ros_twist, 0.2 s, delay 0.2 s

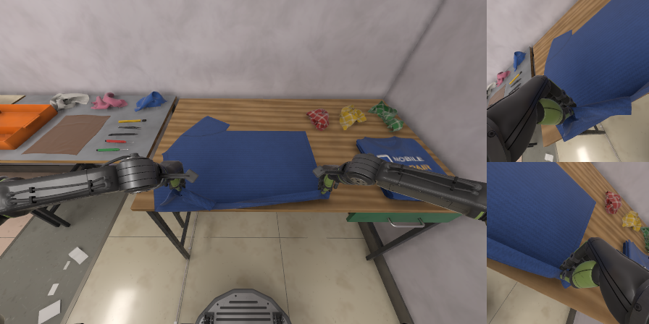R 475 -286 835, -13 1 -99, 99 -1 -13, 0, tips 15 40 125, 22 51 126, 2 49 124, -13 47 121, -28 49 109. L 438 202 904, -1 1 -100, -100 0 1, 0, tips 13 -45 124, 23 -52 126, 2 -53 126, -12 -47 122, -27 -49 109. Base. Head 0 48. Camera 101 0 1401, 67 0 -74, 0 -100 0

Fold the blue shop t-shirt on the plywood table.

right_twist: {linear: {x: 0.034, y: -0.003, z: 0.002}, angular: {x: 0.00, y: 0.23, z: 0.00}}
right_gripper: {position: 0.000}
right_thumb: {thumb_x: 0.000, thumb_y: 0.000, thumb_z: 0.000}
right_index: {index_x: 0.000, index_y: 0.000, index_z: 0.000}
right_middle: {middle_x: 0.000, middle_y: 0.000, middle_z: 0.000}
right_ring: {ring_x: 0.000, ring_y: 0.000, ring_z: 0.000}
right_little: {little_x: 0.000, little_y: 0.000, little_z: 0.000}
left_twist: {linear: {x: 0.114, y: 0.003, z: 0.027}, angular: {x: 0.00, y: 0.00, z: 0.00}}
left_gripper: {position: 0.000}
left_thumb: {thumb_x: 0.000, thumb_y: 0.000, thumb_z: 0.000}
left_index: {index_x: 0.000, index_y: 0.000, index_z: 0.000}
left_middle: {middle_x: 0.000, middle_y: 0.000, middle_z: 0.000}
left_ring: {ring_x: 0.000, ring_y: 0.000, ring_z: 0.000}
left_little: {little_x: 0.000, little_y: 0.000, little_z: 0.000}
cmd_vel: {linear: {x: 0.000, y: 0.000}, angular: {z: 0.00}}
head: {pan: 0.00, tilt: 0.00}
